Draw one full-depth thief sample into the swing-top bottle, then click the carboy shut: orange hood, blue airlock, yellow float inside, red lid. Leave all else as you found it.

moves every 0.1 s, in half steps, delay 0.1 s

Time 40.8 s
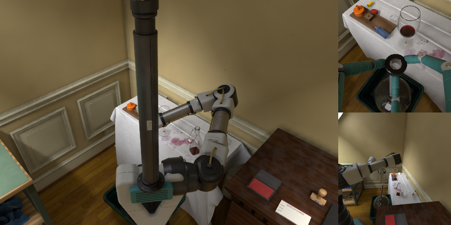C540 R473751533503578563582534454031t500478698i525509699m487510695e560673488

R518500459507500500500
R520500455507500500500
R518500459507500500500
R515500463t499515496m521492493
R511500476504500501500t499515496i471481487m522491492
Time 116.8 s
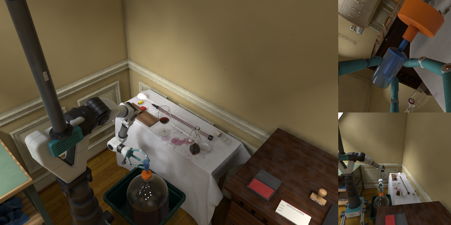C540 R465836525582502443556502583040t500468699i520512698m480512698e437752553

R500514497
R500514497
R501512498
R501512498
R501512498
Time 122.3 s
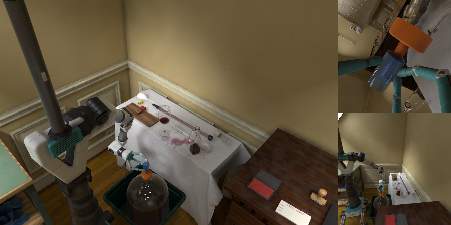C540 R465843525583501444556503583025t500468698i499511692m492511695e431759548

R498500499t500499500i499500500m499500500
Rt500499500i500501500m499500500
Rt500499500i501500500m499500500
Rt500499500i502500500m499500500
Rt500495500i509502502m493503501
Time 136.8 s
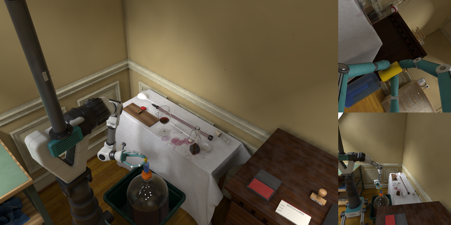C540 R462823524595483473468449420020t500483698i514508699m485508699e414749558

R502500501
hold
hold
hold
R501498496
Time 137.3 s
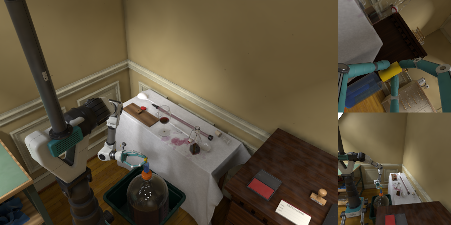C540 R462823524595483473468449420020t500483698i514508699m485508699e414749558

R502502494
R506506492
R506508492
R506510492
R502512494
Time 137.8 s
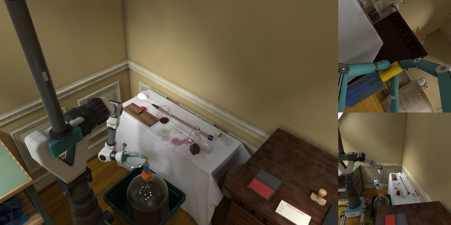C540 R463824523595483472467449420020t500483698i514508699m485508699e414750557

R501512496
R502514497
R502512497
R502512497
hold
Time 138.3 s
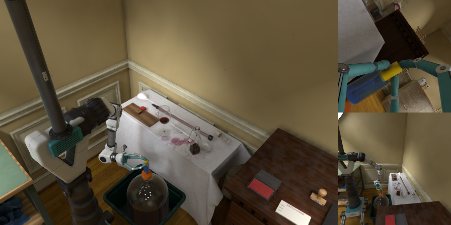C540 R463827523595483472467449420020t500483698i514508699m485508699e414753556

hold
hold
hold
Rt500504499i496498499m506496498
Rt500501500i499500500m501499500
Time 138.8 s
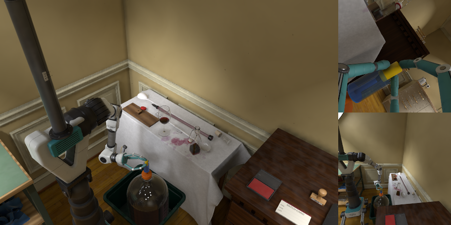C540 R463828523595483472468449420020t500483698i514508699m485509699e413754555

Rt500499500i501500500m499500500
Rt500499500i501500500m499500500
Rt500498500i502501500m499501500
Rt500497500i502501500m498501500
Rt500496500i502501500m497501500
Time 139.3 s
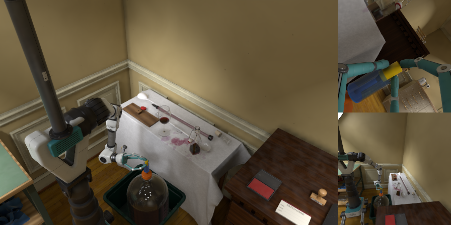C540 R463828523595483473468449420026t500481699i516509699m483510699e413754555

Rt500498500m498501500
hold
hold
R494494501
R480488503
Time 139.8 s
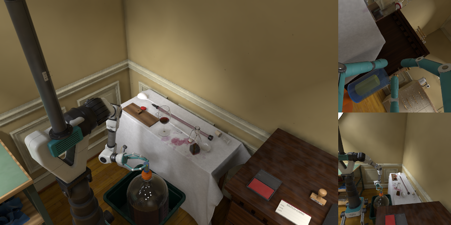C540 R463828523595483473468449420030t500478699i517510699m481511699e413754555

R464478508i502501500e480486510
R447468511t500499500
R434460518502500501500t500497500i503502500m498501500
R426450533508504503500i503502500
R430448550514510508500t500496500i504503500m496503500
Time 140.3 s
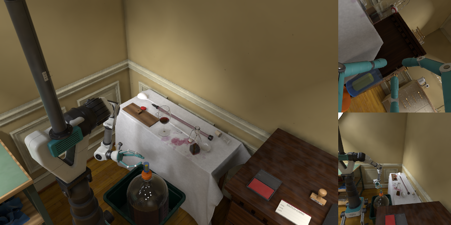C540 R454823526595483473468450420034t500476699i520512699m480512699e410750557

R449450569523516512500t500496500i503502500
R469456582530520517500t500496500i504502500m496502500
R486460586533524519500t500496500i504502500m496502500
R495462588536524522500t500496500i504502500m496502500
R497464588536526522500t500496501i504502500m496502500
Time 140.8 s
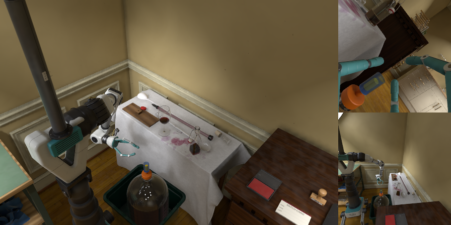C540 R446815540591499459462461416048t500470699i526515699m474515699e414735567

R499464589536524522500t500496501i504502500m496502500
R499466586536524522500t500496500i504502500m496502500
R499466586536524522500t500496500i503502500m497502500
R501466586537524520500t500497500i503502500m497502500
R501466586537524520500
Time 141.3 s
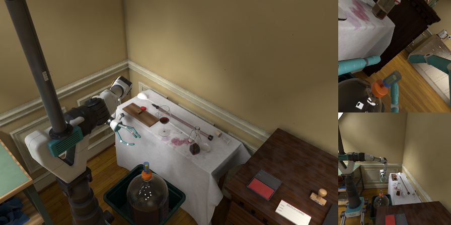C540 R445810558581525447452477416061t500463700i532518699m468518699e428718572

R504466585536524519500
R504466585535524521500
R507468585536524522500
R508468583536524522500
R511470583536524522500
